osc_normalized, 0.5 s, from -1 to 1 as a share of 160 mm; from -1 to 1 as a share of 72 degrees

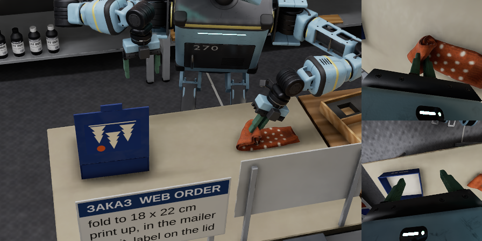R 402 -266 211, 1 1 -100, -33 94 0, 90. L 489 114 54, 12 -46 -88, -21 85 -47, 9. Base. Camera 1944 -115 1293, -77 -1 -64, -3 100 2

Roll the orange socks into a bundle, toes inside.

[0.000, 0.000, 0.000, 0.000, 0.000, 0.000, -0.63, -0.001, 0.070, -0.102, -0.072, -0.014, 0.047, 0.30, 0.000, 0.000, 0.000]
